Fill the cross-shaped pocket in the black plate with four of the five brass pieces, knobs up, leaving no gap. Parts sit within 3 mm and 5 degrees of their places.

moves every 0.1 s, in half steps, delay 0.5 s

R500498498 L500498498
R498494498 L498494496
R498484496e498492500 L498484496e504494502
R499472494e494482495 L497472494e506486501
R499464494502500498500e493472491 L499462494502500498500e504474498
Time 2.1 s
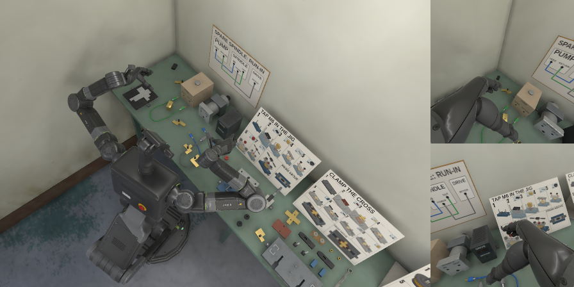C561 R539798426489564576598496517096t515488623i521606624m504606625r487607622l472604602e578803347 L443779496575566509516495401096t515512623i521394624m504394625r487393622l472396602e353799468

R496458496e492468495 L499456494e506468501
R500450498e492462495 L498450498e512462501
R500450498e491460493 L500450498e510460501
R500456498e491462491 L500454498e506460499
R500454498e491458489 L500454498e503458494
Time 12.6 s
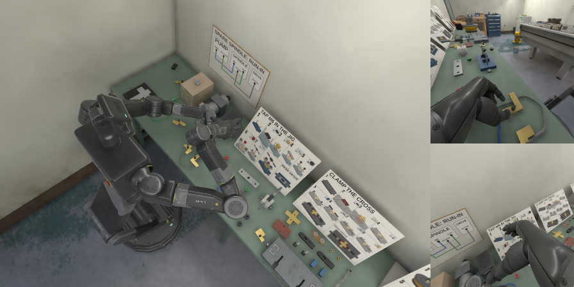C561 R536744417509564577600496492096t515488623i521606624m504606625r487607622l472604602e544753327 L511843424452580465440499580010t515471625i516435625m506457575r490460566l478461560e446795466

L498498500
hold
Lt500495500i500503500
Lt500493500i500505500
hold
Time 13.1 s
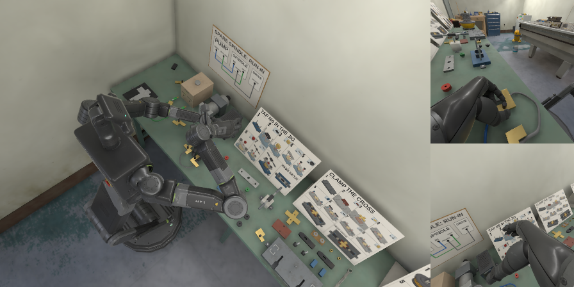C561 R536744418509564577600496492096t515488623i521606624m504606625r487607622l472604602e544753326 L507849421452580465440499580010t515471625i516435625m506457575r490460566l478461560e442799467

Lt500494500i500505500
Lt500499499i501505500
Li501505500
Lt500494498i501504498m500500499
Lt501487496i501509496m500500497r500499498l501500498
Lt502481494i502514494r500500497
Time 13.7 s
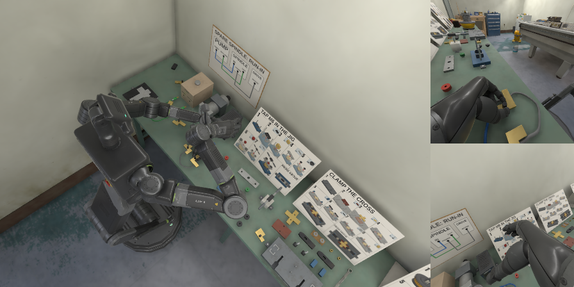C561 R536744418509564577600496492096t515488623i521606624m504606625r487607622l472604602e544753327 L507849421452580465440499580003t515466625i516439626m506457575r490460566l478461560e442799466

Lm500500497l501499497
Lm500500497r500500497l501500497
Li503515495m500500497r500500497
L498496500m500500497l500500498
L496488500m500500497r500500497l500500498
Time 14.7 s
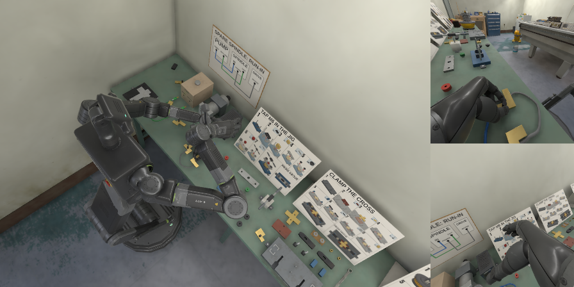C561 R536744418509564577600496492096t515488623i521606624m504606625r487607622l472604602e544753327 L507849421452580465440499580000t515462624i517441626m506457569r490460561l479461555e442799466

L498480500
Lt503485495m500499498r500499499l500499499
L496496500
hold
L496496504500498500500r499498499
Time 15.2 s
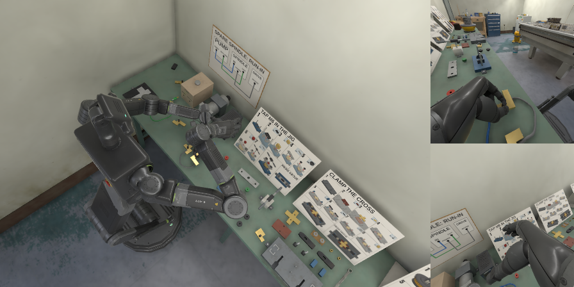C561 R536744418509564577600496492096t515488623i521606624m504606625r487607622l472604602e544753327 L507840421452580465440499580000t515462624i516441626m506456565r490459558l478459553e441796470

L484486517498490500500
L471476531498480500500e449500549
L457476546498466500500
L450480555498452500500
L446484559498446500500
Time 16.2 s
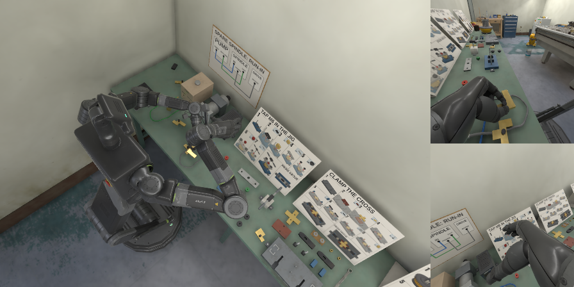C561 R536744418509564577600496492096t515488623i521606624m504606625r487607622l472604602e544752327 L499834430463580453422500562000t515462624i516441626m506455562r490457556l478458551e424797483

L442494559498446500500
L440494558498446500500
L440496558498446500500
L442496559498446500500
L442496557498446500500
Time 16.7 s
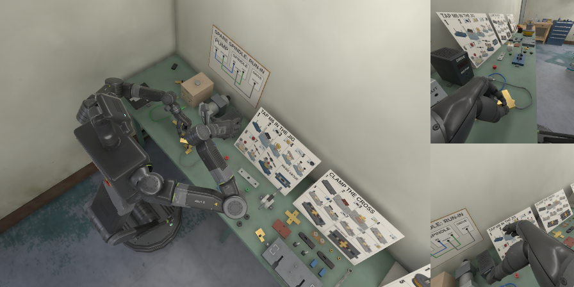C561 R535744418509564577600496492096t515488623i521606624m504606625r487607622l472604602e544753326 L485831446493579439401501514000t515462624i516441626m506455562r490457556l478458551e388796494

L442498557498446500500
L444500557498444498500
L444498557498444498500
L442500557500444498500
L444500557500444498500
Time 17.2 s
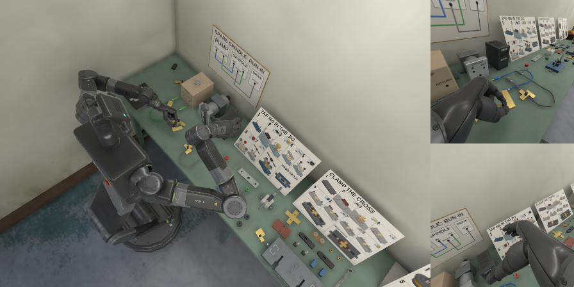C561 R535744418509564577600496492096t515488623i521606624m504606625r487607622l472604602e544753326 L470830463525578443407502462000t515462624i516441626m506455562r490457556l478458551e359785493

L446500557500444498500
L446502559500444498500
L446502559500444498500
L446504559500444498500
L446504559500442498500
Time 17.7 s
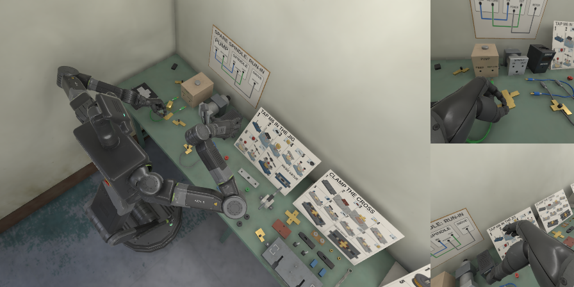C561 R535744418509564577600496492096t515488623i521606624m504606625r487607622l472604602e544752326 L455830479551577462438502421000t515462624i516441626m506455562r490457556l478458551e340773486

L446506557502442500500
L446508559502442500500
L446512559500442500500t502486495i503517493
L446512559502442500500e504538496
L448514557502444500500e503544494
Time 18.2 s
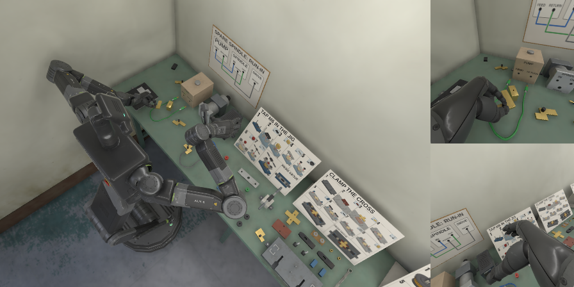C561 R535744418509564577600496492096t515488623i521606624m504606625r487607622l472604602e544752326 L441831495565576493485503401000t516462624i516441626m506455562r490457556l478458551e336763485

L455516552502448500500e505554490
L457518546500454502500
L464520541500468502500
L470526535500484500500
L480528522502494500500
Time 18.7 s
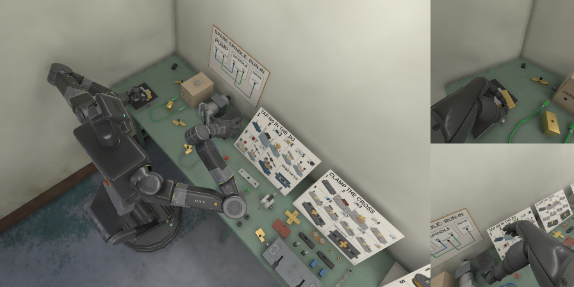C561 R535744418509564577600496492096t515488623i521606624m504606625r487607622l472604602e544753326 L426833512561575527537504407000t516463624i516442625m506455562r490457556l478458551e335768484

L491524507
L498516500
L502506498
L502502498
hold
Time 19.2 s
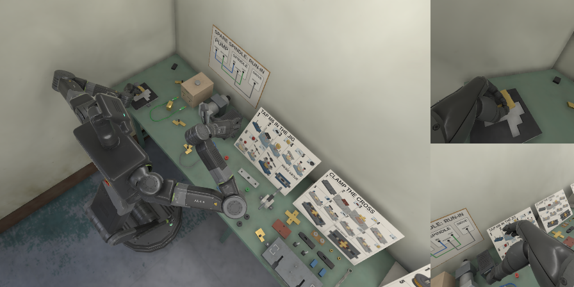C561 R535744418509564577600496492096t515488623i521606624m504606625r487607622l472604602e544752326 L415839526548574546566504425000t516463624i516442625m506455562r490457556l478458551e336777482

hold
L500496500
hold
hold
hold
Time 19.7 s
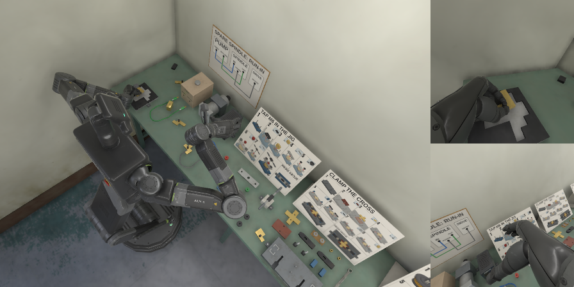C561 R535744418509564577600496492096t515488623i521606624m504606625r487607622l472604602e544752326 L414843527548574547567504426000t516463624i516442625m506455562r490457556l478458551e336780481

hold
hold
L504498498t500485495
hold
hold
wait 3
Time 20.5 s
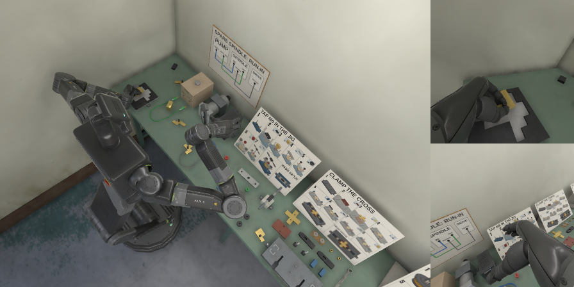C561 R535744418509564577600496492096t515488623i521606624m504606625r487607622l472604602e544752326 L413843527548574547567504426000t516463624i516442625m506455562r490457556l478458551e336780481

hold
L498502500496510500500
L494506501494520501500
L496506500496516502500
L498508498
L500506498
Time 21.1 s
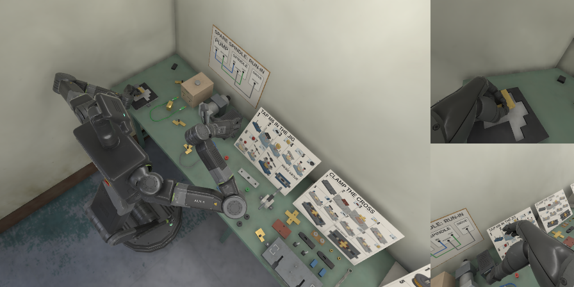C561 R535744418509564577600496492096t515488623i521606624m504606625r487607622l472604602e544752326 L414843527548574547567505426000t515463625i516442625m506455562r490457556l478458551e337780481

L500504498
L498502500
L494500501
L496500502
L500502500
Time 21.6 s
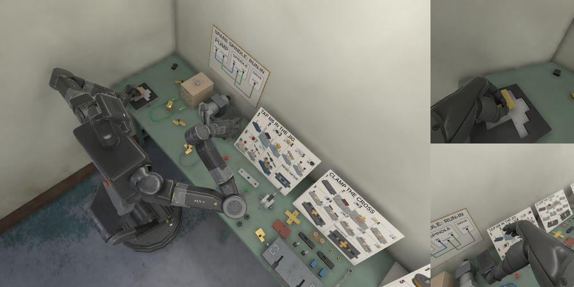C561 R535744418509564577600496492096t515488623i521606624m504606625r487607622l472604602e544752326 L413845527552576540559502419000t515463625i516442625m506455562r490457556l478458551e335774482

hold
hold
hold
hold
hold
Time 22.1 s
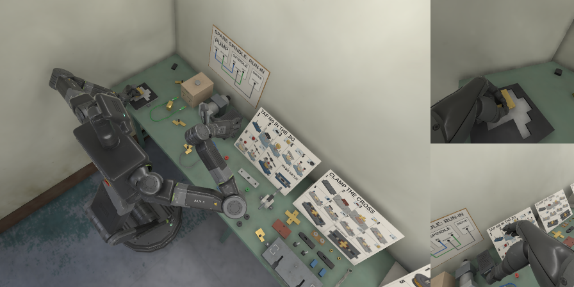C561 R535744418509564577600496492096t515488623i521606624m504606625r487607622l472604602e544752326 L412846527552576540559502419000t515463625i516442625m506455562r490457556l478458551e335774482

L500496498t501492498i501508498
L500494498t501500500i500501500
L500492498t500501500i500499500
L500492500t500502500i500499500
L502486500t500502499i500498499
L504478500t500502500i500497500
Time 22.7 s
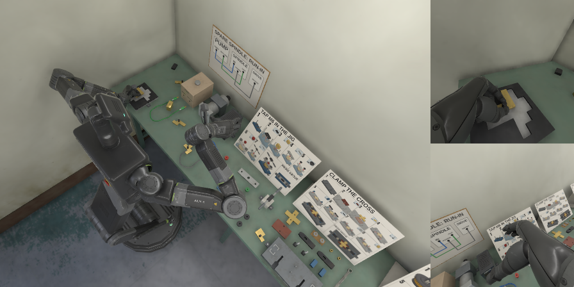C561 R535744418509564577600496492096t515488623i521606624m504606625r487607622l472604602e544752326 L412847527552576540559502419000t515463625i516442625m506455562r490457556l478458551e335774482

L515462508500506500500t500506500i499495500m500501504r500502504l501502502
L532450519498514502500t500505500r500501504l501502503
L559448536495526506500m500501508r500502507l501502506
L581454552495538508500m500500505r500500504
L593464559495544508500r500500504
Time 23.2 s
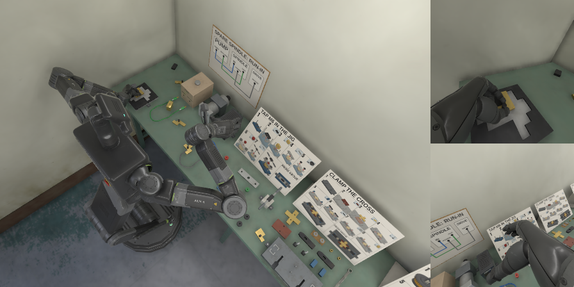C561 R535744418509564577600496492096t515488623i521606624m504606625r487607622l472604602e544752326 L412844527552576540559502419004t515466624i516440625m506455562r490457556l478458551e335773482

L598474564495544508500m500500502r500500502l500500502
L600486564497544508500m500500502r500500502l500500502
L602494564499546508500
L604502563499546508500m500500502r500500501
L603508560499544508500m500500502r500501501
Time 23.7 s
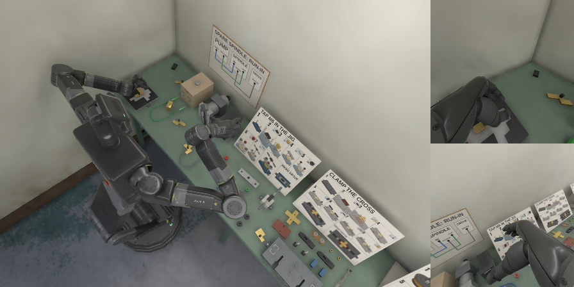C561 R535744418509564577600496492096t515488623i521606624m504606625r487607622l472604602e544752326 L427833536556579525539502408011t515471624i515435626m507457570r490459562l479461557e337769485

L591516553499538508500m499500502
L574520544501530506500r500501501e590512523
L550524527502518502500
L531526515502510502500
L514520505
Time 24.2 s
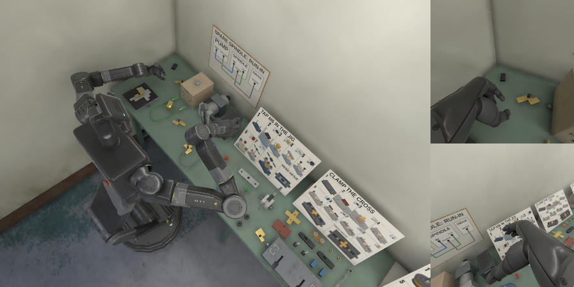C561 R535744418509564577600496492096t515488623i521606624m504606625r487607622l472604602e544752326 L454831553555584499497500400011t515471624i515435626m507457572r490459565l478461559e354787490

L506514501l500500501
hold
hold
hold
hold
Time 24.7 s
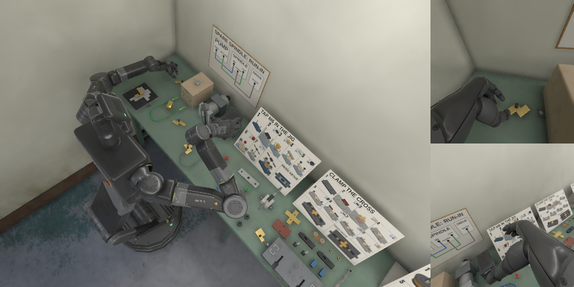C561 R535744418509564577600496492096t515488623i521606624m504606625r487607622l472604602e544753326 L469837562550586488477500403011t515471624i515435626m506457574r490460566l478461559e376791495

hold
hold
hold
L498496498
hold
hold
L498498498
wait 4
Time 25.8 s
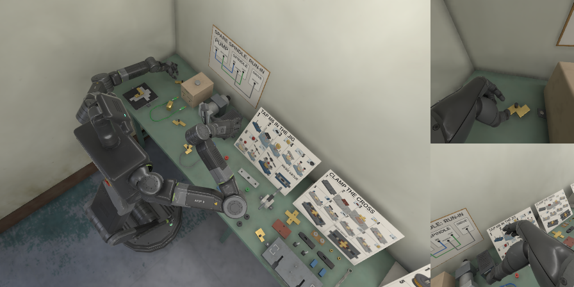C561 R535744418509564577600496492096t515488623i521606624m504606625r487607622l472604602e544753326 L470839562550586488477500403011t515471624i515435626m506457574r490460566l478461560e377792495

hold
L520514496
L541532494
L543538492
L530532497
L516526498
L506516499
Li501501500
L498500498
hold
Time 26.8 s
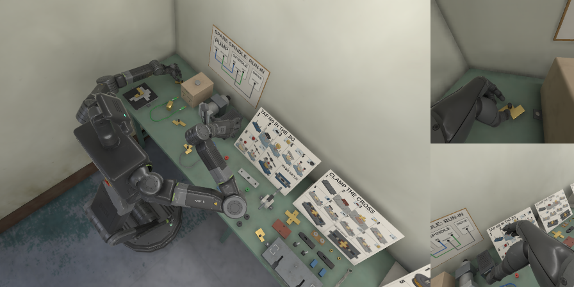C561 R535744418509564577600496492096t515488623i521606624m504606625r487607622l472604602e544753326 L476845561550586488477500403011t515471624i515435626m506457574r490460566l478461560e384795494

Li499500500
hold
hold
L498498498500500498500t499495500i500506500
hold
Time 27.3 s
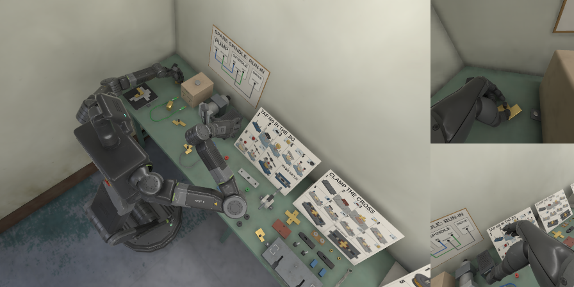C561 R535744418509564577600496492096t515488623i521606624m504606625r487607622l472604602e544753326 L478849561550586488477500403010t515471624i516435626m506457574r490460566l478461560e388797493

Lt500495500i501506500
Lt500495500i501507500
Li500501500
Lt499495500i500501499
Lt500496499i501507498
L500500498t500491497i502514496m500500498r500500498l501500498
Lt501486494i503519493m501500497r500500497
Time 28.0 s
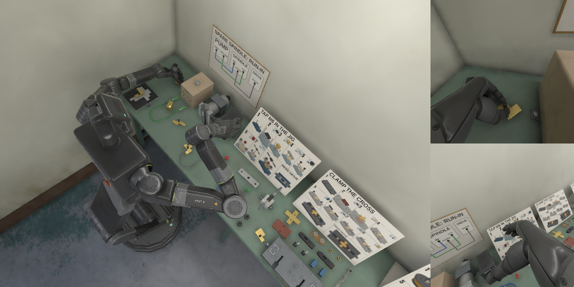C561 R535744418509564577600496492096t515488623i521606624m504606625r487607622l472604602e544753326 L478849561550586488477500403003t515467624i516440626m506457574r490460566l478461560e388797493

Lt501485494i503519493m501500497l501499497
Lt501484494m500500497r500500497l501500497
Lm500500497r500500497
L498494498m500500497l500500498
L498486498m500500497r500500497l500500498
R498498498 L500470498t501486496i503515495m500500497l500500498
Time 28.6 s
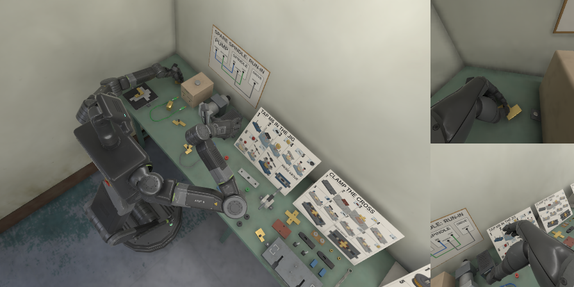C561 R535744418509564577600496492096t515488623i521606624m504606625r487607622l472604602e544753326 L478849561551586488477500403000t516465624i516443626m506457572r490460564l479461558e388797493

L500452500t501491498i502510497m500500497r500499497l500499498
L500448498t501492498i501508498m500500497l500499498
L498454498t502489497i501510497m500499498
L498468498t502487496i501511496m500499498r500499499l500499498
Lt503486495i502513495r500499499
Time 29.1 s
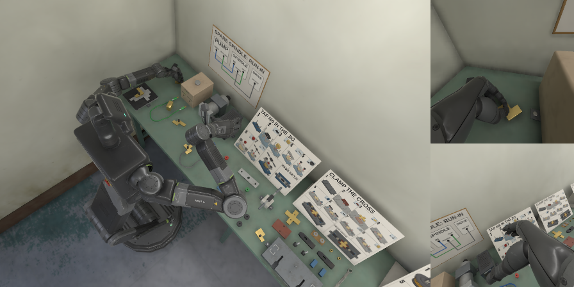C561 R535744418509564577600496492096t515488623i521606624m504606625r487607622l472604602e544753326 L478848561550586488477500403000t515465624i516444626m506456567r490460560l479460554e387797493

L500496498t503484495i502515495
Lt504483494i503516494r500499499
Lt503482494
L493488493500506500500i503517493r499499499
L479476486500516500500t503483494
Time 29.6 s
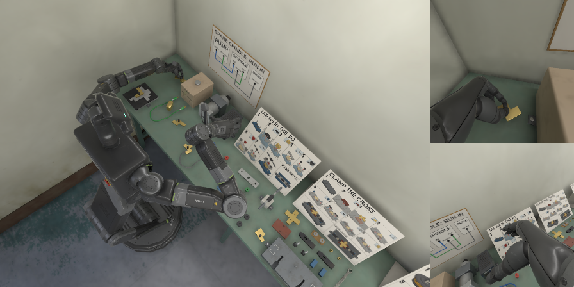C561 R535744418509564577600496492096t515488623i521606624m504606625r487607622l472604602e544753326 L478838561550586488477500403001t514465625i516444626m507455564r490459557l478459552e385794495

L464472480500530502500
L454476473498546502500
L449478471498554500500
L447480471498556498500
L449484467500558500500
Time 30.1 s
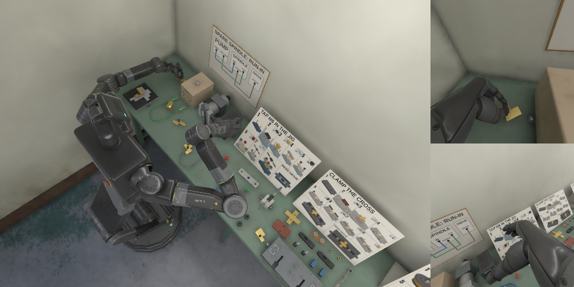C561 R535744418509564577600496492096t515488623i521606624m504606625r487607622l472604602e544753326 L478837560550586487474500404000t514465624i516444626m507455563r490458556l478459551e384793495

L447488465500558500500
L445488464498558500500
L445490464498560500500
L447492463498560500500t505483494i503516494
L446496460498558502500
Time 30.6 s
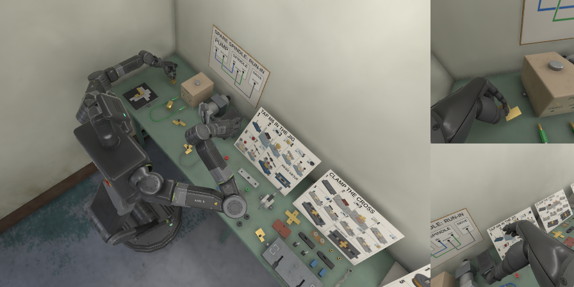C561 R535744418509564577600496492096t515488623i521606624m504606625r487607622l472604602e544753326 L464832552538586466435499424000t514465624i516444626m507455563r489458556l478458551e374789496

L446496460500558502500
L446496460500560502500
L446498460498558502500e518484506
L446500458498558502500
L444502458500558502500
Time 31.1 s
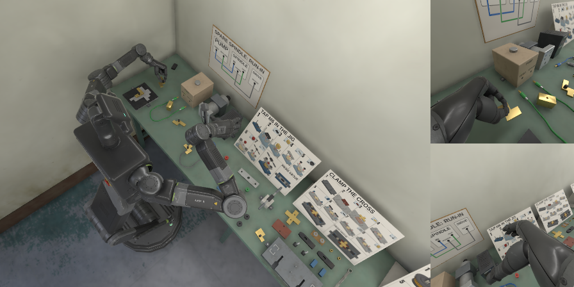C561 R535744418509564577600496492096t515488623i521606624m504606625r487607622l472604602e544753326 L449830542515586451405499469000t515465625i516444626m507455563r489458556l478458551e375787497

L446504456500558502500
L444506456500558502500
L444508456500558502500
L446512458500556502500e482490502
L451514463500552502500e478480504
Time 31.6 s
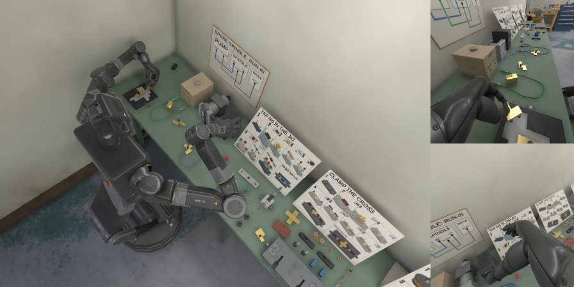C561 R535744418509564577600496492096t515488623i521606624m504606625r487607622l472604602e544753326 L433831532487586450403498523000t516465624i517444626m507455563r489458556l478458551e379784499

L457518468500540502500e476486500
L463524472500526502500e476498496
L472526479500514502500
L487526489500506500500
L495520493
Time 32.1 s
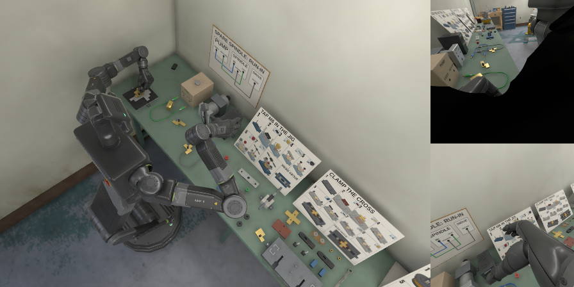C561 R535744418509564577600496492096t515488623i521606624m504606625r487607622l472604602e544753326 L418834522463586465428497569000t516465624i517444626m507455563r489458556l478458551e375784498

L500512498
L500504498
L500500498
hold
hold
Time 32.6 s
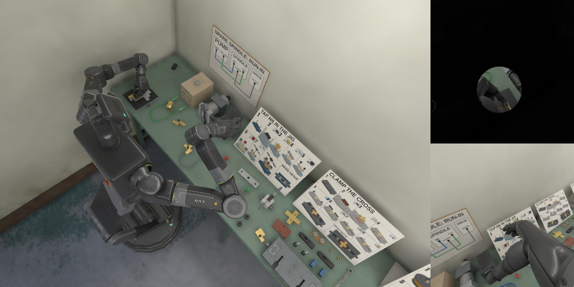C561 R535744418509564577600496492096t515488623i521606624m504606625r487607622l472604602e544753326 L410841517457586472442497581000t516465624i517444626m507455563r489458556l478458551e370783497

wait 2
Le500492502
Le501480508
Le501472510
L500496498e501472510
Le503472510
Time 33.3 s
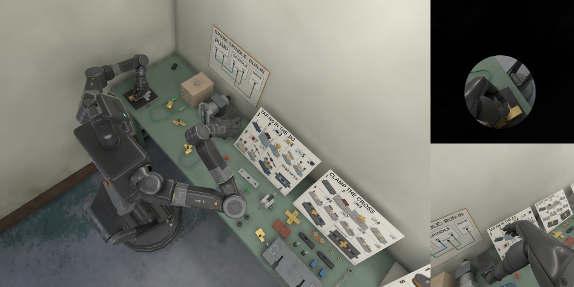C561 R535744418509564577600496492096t515488623i521606624m504606625r487607622l472604602e544753326 L410843517457586472442497581000t516465624i517444626m507455563r489458556l478458551e371784497

Le503472508
Le505472509
Le507472509
Le505474507
Le507474507
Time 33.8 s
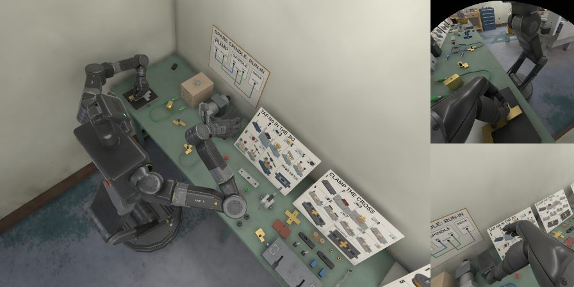C561 R535744418509564577600496492096t515488623i521606624m504606625r487607622l472604602e544753326 L410843517456586472442497581000t516465624i517444626m507455563r489458556l478458551e371779499

Le511474507
Le513474507
Le512474505
Le514476505
Le516476506
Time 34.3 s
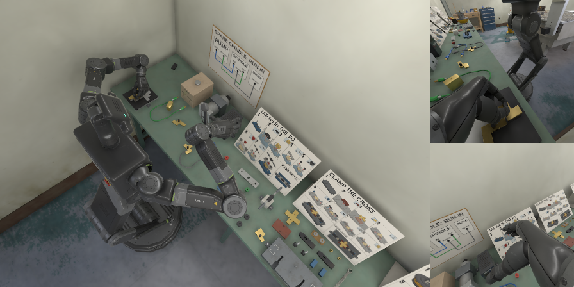C561 R535744418509564577600496492096t515488623i521606624m504606625r487607622l472604602e544753326 L410843517456586472442497581000t516465624i517444626m507455563r489458556l478458551e373772501

Le520474506
Le521474506
Lt504482494i502516494e520476504
Le518482504
hold
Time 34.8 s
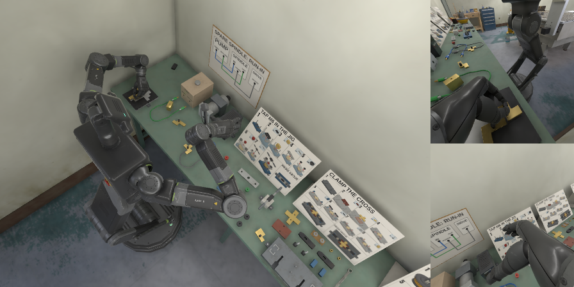C561 R535744418509564577600496492096t515488623i521606624m504606625r487607622l472604602e544752326 L410843517457586472442497581000t516465624i517444626m507455563r489458556l478458551e376765503

hold
hold
hold
L498500498500508496500
L500502498503514492500e496510502
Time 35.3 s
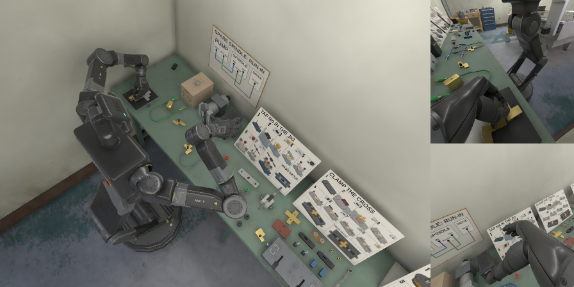C561 R535744418509564577600496492096t515488623i521606624m504606625r487607622l472604602e544753326 L410843517457586472442497581000t517465624i516443626m507455563r489458556l478458551e381758504

L500504498503510494500
L498506498500504498500e496516500
L500504500e500516500
L500502500e500512500
L500502498e494508497
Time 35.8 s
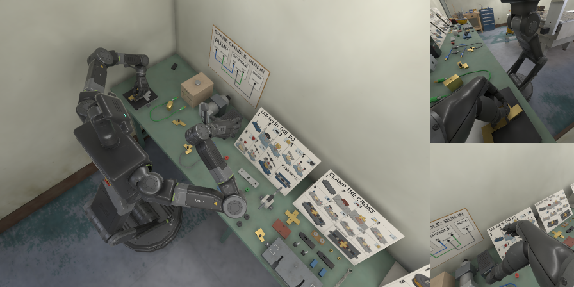C561 R535744418509564577600496492096t515488623i521606624m504606625r487607622l472604602e544753326 L410843517457586473444497582000t517464624i516443626m507455563r489458556l478458551e381758504

L498502496t501484494e494508499
L500502496e496508500
L502502498e500510500
L500502500e500510500
L500502502t499484494e500512500
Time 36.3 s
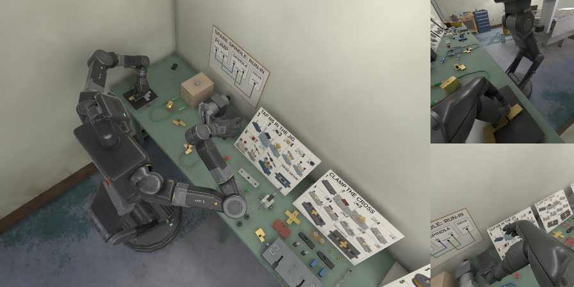C561 R535744418509564577600496492096t515488623i521606624m504606625r487607622l472604602e544753326 L410845517458587476448498585000t518464624i516443626m507455563r489458556l478458551e380761504

L498502502
L496502502
L494504497
L496504496
L496506496
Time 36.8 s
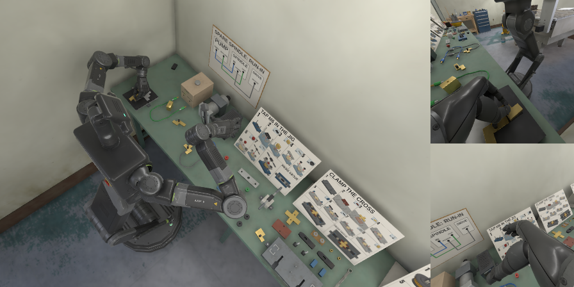C561 R535744418509564577600496492096t515488623i521606624m504606625r487607622l472604602e544753326 L411845517458587476448498585000t519464624i516443626m507455563r489458556l478458551e379763504

L496508498t498484494i503518493
hold
hold
hold
hold
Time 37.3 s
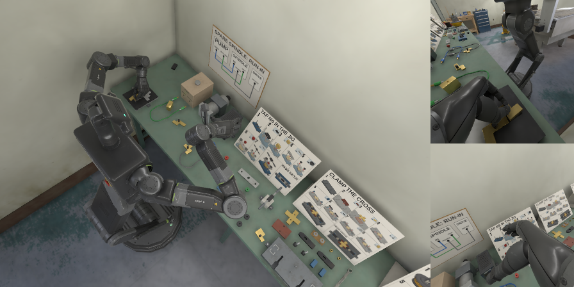C561 R535744418509564577600496492096t515488623i521606624m504606625r487607622l472604602e544753326 L410845517458587476447498585000t518464624i516443626m507455563r489458556l478458551e378764503

hold
L496500498t497484494
L496494498500502498500
L496494498499508494500
L496494498495514487500
L498494498495512489500
L498496498499506494500
hold
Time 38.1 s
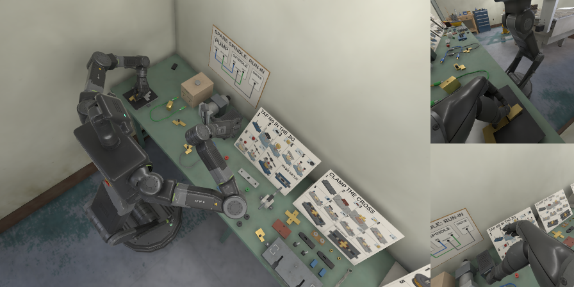C561 R535744418509564577600496492096t515488623i521606624m504606625r487607622l472604602e544753326 L410845517458587476448498585000t518464624i516443626m507455563r489458556l478458551e378764503

hold
hold
hold
hold
hold
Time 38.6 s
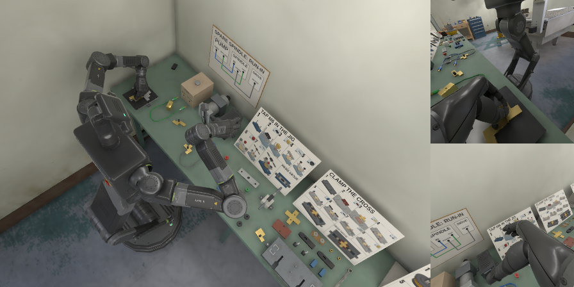C561 R535744418509564577600496492096t515488623i521606624m504606625r487607622l472604602e544753326 L410845517462590477455504589000t515464624i516443626m507455563r489458556l478458551e377764503

hold
L502496500500492502500
L502496500500484502500t502484495
L502496500500484502500
L500496500500488502500
L500496498500492500500
hold
L500498498500500500500
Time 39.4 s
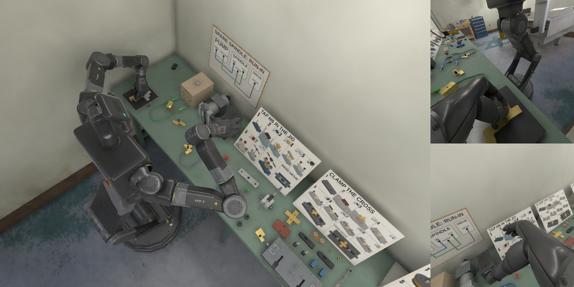C561 R535744418509564577600496492096t515488623i521606624m504606625r487607622l472604602e544753326 L410844518463590476451503587000t515464624i516443626m507455563r489458556l478458551e377764503

hold
L500496498t503483494
hold
hold
hold
